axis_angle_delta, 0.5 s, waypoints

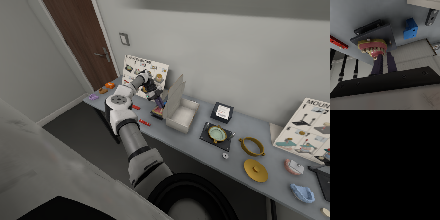R 719 318 81, -11 -56 -82, 98 -17 -1, 13. Base. Head 28 47. Camera 241 37 627, 60 32 -73, 46 -89 0

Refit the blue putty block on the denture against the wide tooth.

position: 0.0 0.0 1.5
base: 0.0 0.0 0.0
